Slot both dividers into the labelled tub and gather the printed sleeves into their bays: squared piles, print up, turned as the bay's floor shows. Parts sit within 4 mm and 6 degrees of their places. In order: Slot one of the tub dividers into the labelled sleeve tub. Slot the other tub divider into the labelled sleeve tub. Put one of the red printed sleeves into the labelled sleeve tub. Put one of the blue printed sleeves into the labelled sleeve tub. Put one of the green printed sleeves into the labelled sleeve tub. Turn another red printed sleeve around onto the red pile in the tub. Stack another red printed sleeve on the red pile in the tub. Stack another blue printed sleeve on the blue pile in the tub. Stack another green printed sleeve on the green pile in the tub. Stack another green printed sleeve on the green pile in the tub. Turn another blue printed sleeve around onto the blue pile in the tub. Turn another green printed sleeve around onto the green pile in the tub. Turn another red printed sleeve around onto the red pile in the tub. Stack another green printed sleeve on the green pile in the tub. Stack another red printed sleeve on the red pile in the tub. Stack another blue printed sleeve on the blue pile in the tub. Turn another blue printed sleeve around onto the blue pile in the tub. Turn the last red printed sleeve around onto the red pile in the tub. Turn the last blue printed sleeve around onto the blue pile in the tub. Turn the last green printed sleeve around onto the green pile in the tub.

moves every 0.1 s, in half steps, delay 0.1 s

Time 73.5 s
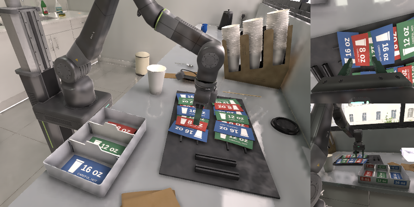C534 R542600383500600500534500594060e473495423

R497506500
hold
hold
hold
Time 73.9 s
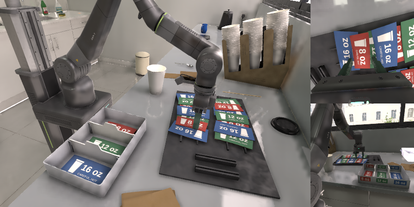C534 R542604383500600500533500594060e475496422

hold
hold
R497498500
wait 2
R498506499
R498514499
R498514499
R497510500
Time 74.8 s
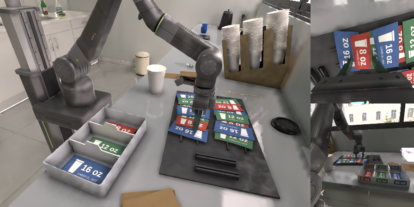C534 R542606382500600500534500594060e475496422

hold
R499500502
R499500502500500500497
hold
hold
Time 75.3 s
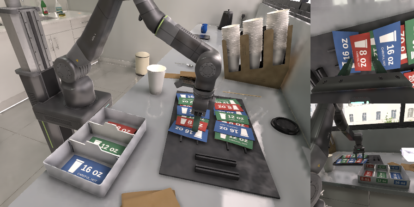C534 R542607382500600500534500594060e476497422

hold
R500500500500500500497
hold
R499498502
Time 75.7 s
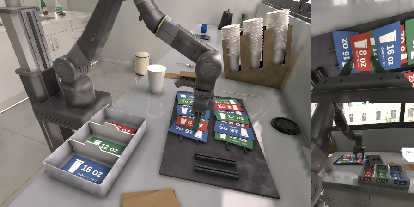C534 R542607382500600500534500594056e476497422

R499486502
R497470500
R493446499
R483430499
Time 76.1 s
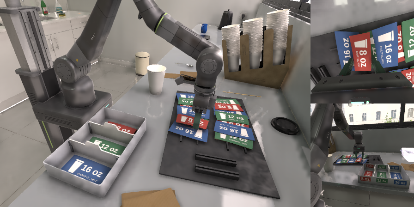C534 R542603382500600500534500594056e475496422

R453434495
R421450490
R402470488
R398486487
